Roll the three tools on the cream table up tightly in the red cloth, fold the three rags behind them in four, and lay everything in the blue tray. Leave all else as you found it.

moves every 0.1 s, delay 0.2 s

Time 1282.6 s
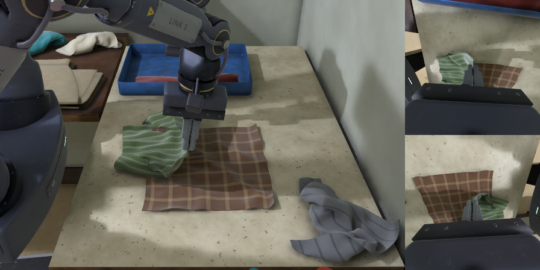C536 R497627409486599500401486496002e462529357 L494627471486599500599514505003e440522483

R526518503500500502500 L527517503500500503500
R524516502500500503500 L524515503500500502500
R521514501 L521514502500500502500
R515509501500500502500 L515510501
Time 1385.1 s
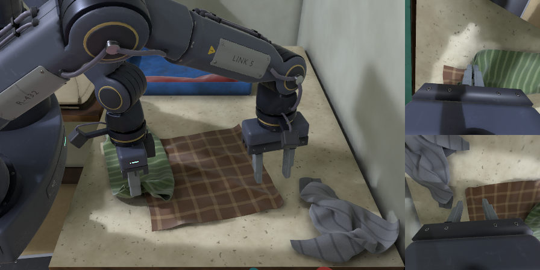C536 R534637399505600500402505480046e472541363 L467644400501600496470505595003e420524419

L494480518493500498500
L494481520492500498500
L493483521492499498500
L493485522492499497500
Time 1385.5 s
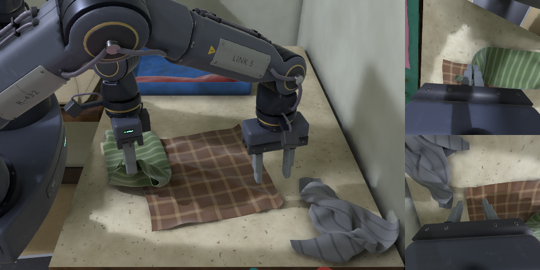C536 R534637399505600500402505480046e472541363 L465635407504599485471515594003e418515434

L493487523492500497500
L492488524491500498500
L493490522491499498500
L494491519493499498500
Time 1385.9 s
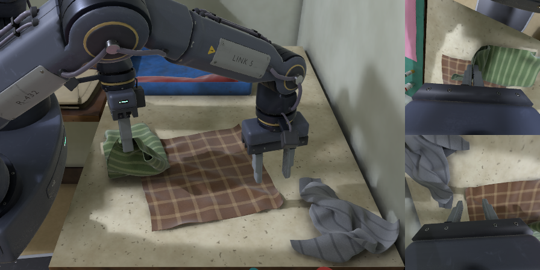C536 R534637400505600500402505480046e472541363 L462630416507596473471528592003e417509451

L495493514495500498500
L496495509497500499500
hold
hold
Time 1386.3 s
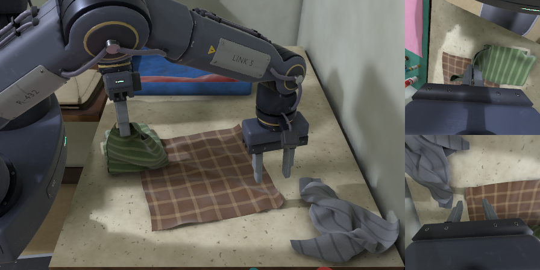C536 R534637400505600500402505480046e472541363 L460627423510593466471536589003e415508463

hold
hold
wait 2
L499500502499500500500
L498501505498500499500
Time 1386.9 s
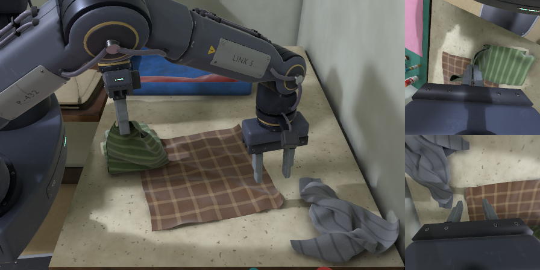C536 R534637400505600500402505480046e472541363 L460627423510593466471536589003e415508463

L497503509497500499500
L496505513496500499500
L496506516496500499500
L495506518495500499500
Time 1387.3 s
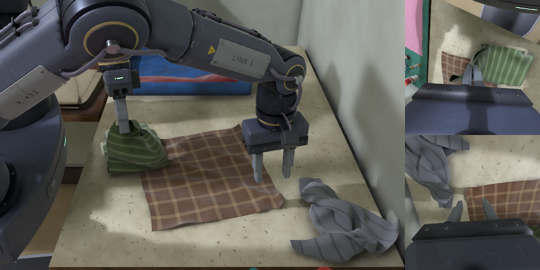C536 R534637400505600500402505480046e472541363 L460629426510592462471539587003e417508469

L494507519495500499500
L494507520495500499500
L495508519495500499500
L495509518495499498500
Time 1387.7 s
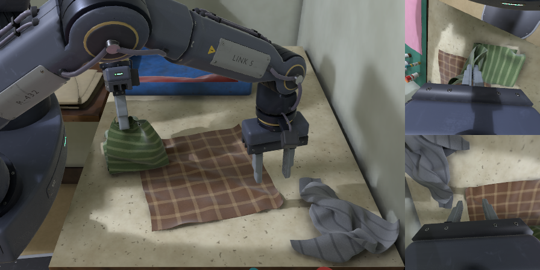C536 R534637400505600500402505480046e472541363 L458632434512589456472545585003e419510480

L494511518495499498500
L493512517495500498500e509512526
L494514517495500498500
L494515516495500498500
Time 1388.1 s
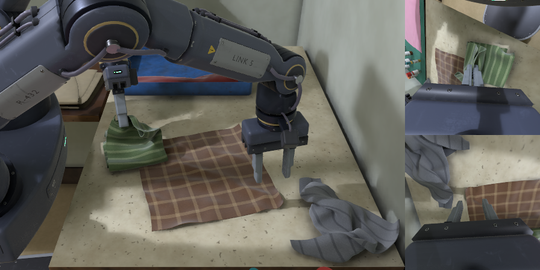C536 R534637400506600500402505480046e472541363 L456636441514585450472552581003e422515491

L494516515496500499500
L494515514497500499500
L495514512498500499500
L495514511498500499500
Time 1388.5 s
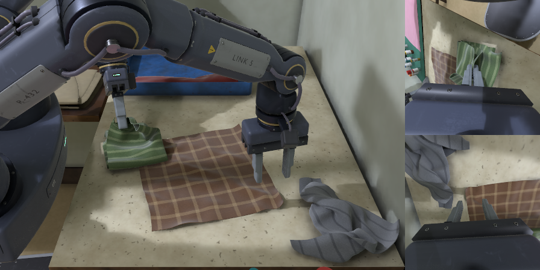C536 R534637400505600500402505480046e472541363 L454642447516582445473557577003e426522502

L497510507
L498506504
hold
hold
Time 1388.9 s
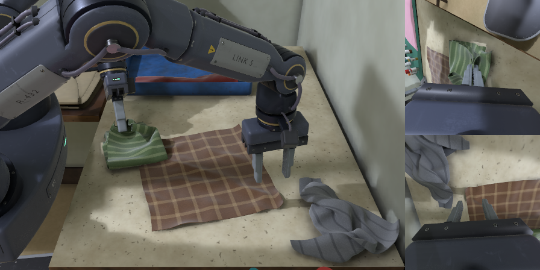C536 R534637400505600500402505480046e472541363 L453647451516581443474559576003e428527509

L499500499
hold
hold
hold
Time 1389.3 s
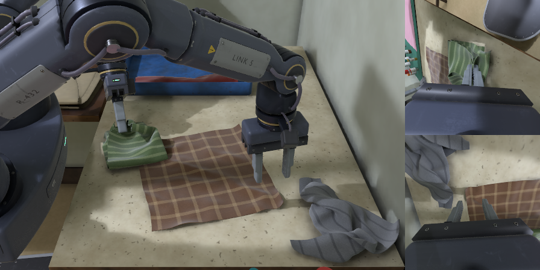C536 R534637400505600500402505480046e472541363 L453647451516581443474559576003e428527509

hold
hold
L499500499
hold
hold
L499499499
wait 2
L499500500
L498500500
L496501499500500501500
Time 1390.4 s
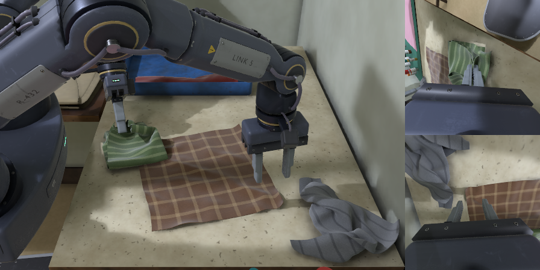C536 R534637400505600500402505480046e472541363 L453647451516581443474559576003e428527509

L495501499500500502500
L495502499500499502500
L495502499
L495501499500499502500
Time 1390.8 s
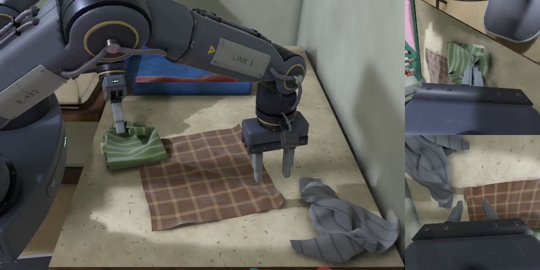C536 R534637400505600500402505480046e472541363 L452648451515581443472558576003e429527509

L496501499
L497500499
hold
hold
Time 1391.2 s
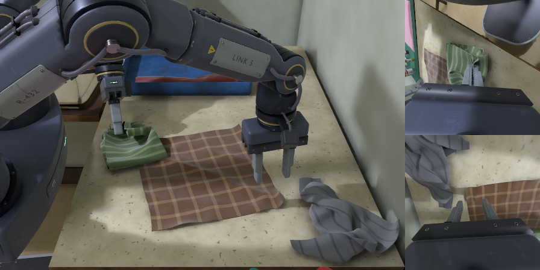C536 R534637400505600500402505480046e472541363 L450648450514581443470558576003e429528509

hold
L499500499
hold
L499500500501500500521
hold
L499500499500500500500
hold
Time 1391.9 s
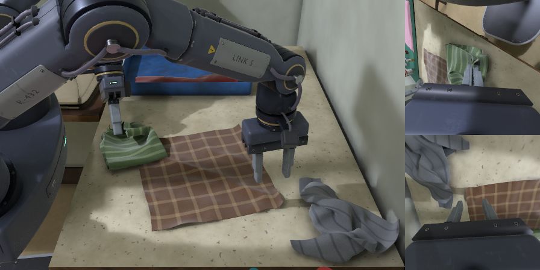C536 R534637400505600500402505480046e472541363 L450648451514582444470557576003e429528509

hold
L499499500
hold
L499500500
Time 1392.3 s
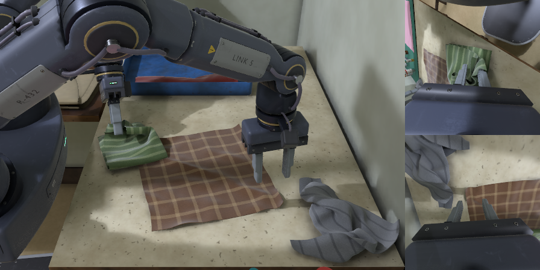C536 R534637400505600500402505480046e472541363 L450648450514582444470558576024e429528509

L499500501
L498500502501500500500
L497500504
L497499507501500501500
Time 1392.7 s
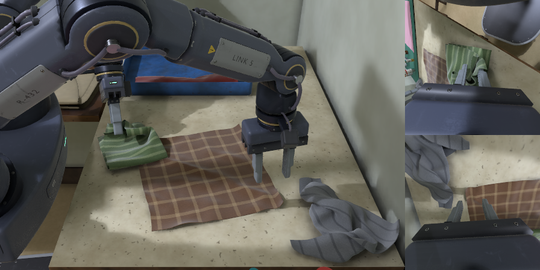C536 R534637400505600500402505480046e472541363 L450648451514582444470557577024e429527509

L496499511502499501500
L496499512503500500500
L495498513503500500500
L496495513503501500500
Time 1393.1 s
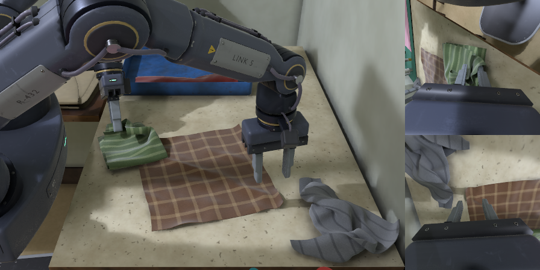C536 R534637400505600500402505480046e472541363 L449648455513583446469555578024e427525507

L496489512505501500500
L497483510507502501500
L499478507509503501500
L502475505511504501500
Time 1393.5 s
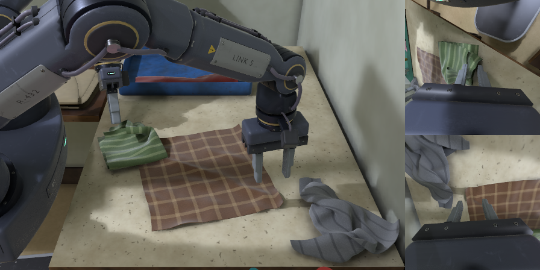C536 R534637400505600500402505480046e472541363 L447644460512587452471550582024e421518501

L506475501512504501500
L511477496513504501500
L516479491514503500500
L520480488515503499500
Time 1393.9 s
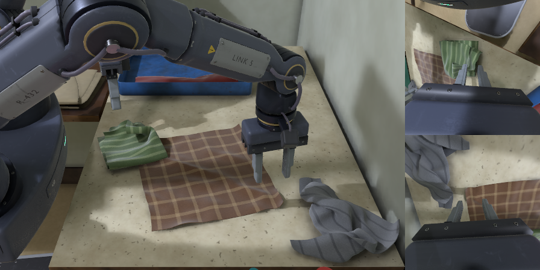C536 R534637400505600500402505480046e472542363 L450635461509594466475535590024e410509487

L520482487514503498500
L519484488513503499500
L515487491510503499500
L509491494506502499500
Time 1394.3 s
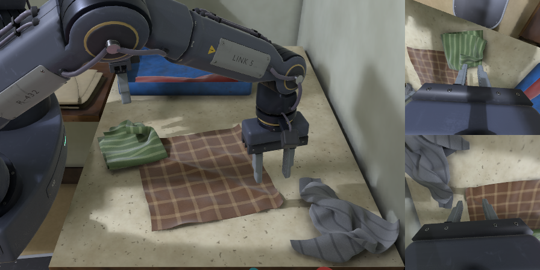C536 R534637400505600500402505480046e472542363 L458627456509598484479517596024e407506476

L504495497503501499500
L501498498
hold
L499499499500500500500
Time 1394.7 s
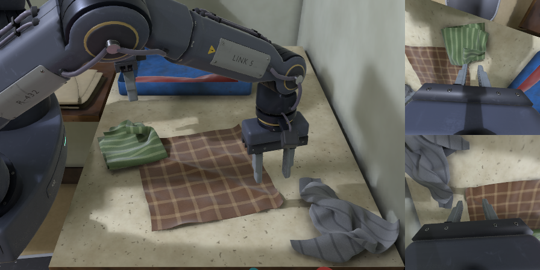C536 R534637400505600500402505480046e472541363 L461625455510599490482511598024e407506472

L499499500
hold
R497499501501500500493 L499500500500500500516
R492498502502500500500 L499501499
R484497505504500500500 L498502497500500501500
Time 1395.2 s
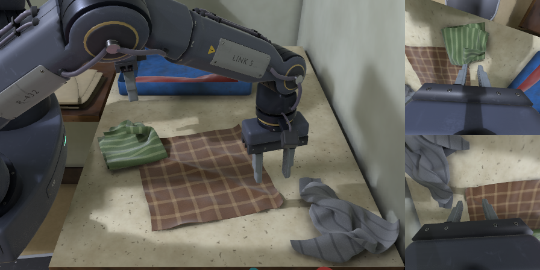C536 R534637400505600500402505480046e472541363 L461625455510599491482511598024e407506472

R475495508506499500504 L498503496
R466494511508499500504 L498503494500500501500
R459492513509499500504 L497504493500500502500
R455492514510499501504 L497505493
